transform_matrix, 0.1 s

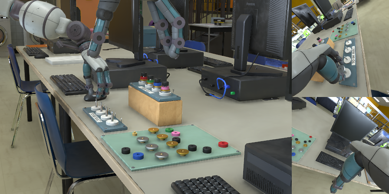R 585 -420 342, 0 0 -100, 100 0 0, 119, tips 21 -14 152, 30 130 154, 6 130 155. L 579 410 74, 0 1 -100, -62 78 0, 31, tips 21 -31 153, 34 -82 155, 9 -82 154. Base. Camera 459 -1159 428, 19 95 -23, 98 -20 1
right matrix: 0.000 1.000 -0.001 0.585 1.000 0.000 0.000 -0.420 0.000 -0.001 -1.000 0.342; gripper: 0.119; thumb: 0.021 -0.014 0.152; index: 0.030 0.130 0.154; middle: 0.006 0.130 0.155
left matrix: -0.782 -0.624 0.000 0.579 -0.624 0.782 0.006 0.410 -0.003 0.005 -1.000 0.074; gripper: 0.031; thumb: 0.021 -0.031 0.153; index: 0.034 -0.082 0.155; middle: 0.009 -0.082 0.154
base: 0.000 0.000 0.000

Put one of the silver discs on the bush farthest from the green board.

right matrix: 0.001 1.000 -0.001 0.585 1.000 -0.001 0.000 -0.420 0.000 -0.001 -1.000 0.342
left matrix: -0.782 -0.624 0.001 0.579 -0.624 0.782 0.006 0.410 -0.004 0.004 -1.000 0.065; gripper: 0.016; thumb: 0.021 -0.037 0.152; index: 0.033 -0.080 0.154; middle: 0.009 -0.079 0.153
